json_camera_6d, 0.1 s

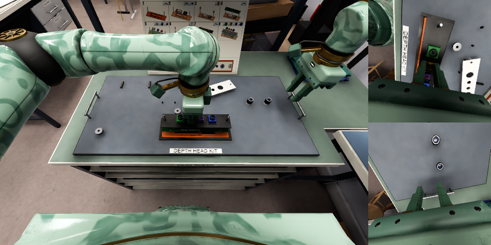R 359 -96 462, -2 53 85, 0 -85 53, 33. L 22 -17 440, 1 53 85, 2 -85 53, 19. Base. Head 0 58. Camera 454, 0 -53 -85
{"right": {"position": [0.359, -0.096, 0.462], "rotation": [-1.000, -0.012, -0.012, 0.004, -0.849, 0.528], "gripper": 0.033}, "left": {"position": [0.022, -0.017, 0.440], "rotation": [-1.000, -0.011, 0.019, 0.020, -0.848, 0.530], "gripper": 0.019}, "base": [0.000, 0.000, 0.000], "head": [0.000, 1.013]}

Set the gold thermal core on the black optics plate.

{"right": {"position": [0.359, -0.096, 0.463], "rotation": [-1.000, -0.012, -0.011, 0.004, -0.848, 0.530], "gripper": 0.033}, "left": {"position": [0.022, -0.013, 0.448], "rotation": [-1.000, -0.013, 0.017, 0.020, -0.846, 0.533], "gripper": 0.000}, "base": [0.000, 0.000, 0.000], "head": [-0.002, 1.010]}
